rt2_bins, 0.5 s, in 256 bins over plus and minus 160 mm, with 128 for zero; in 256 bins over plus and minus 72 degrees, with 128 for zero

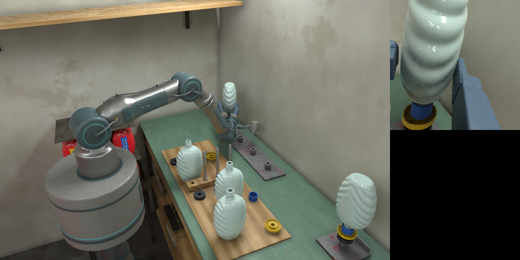R 795 306 180, 61 76 22, 79 -61 -4, 82. Base. Camera 66 -1010 867, 30 82 -49, 93 -37 -5

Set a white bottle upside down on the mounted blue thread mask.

0 109 88 141 128 128 128 23 128 128 128
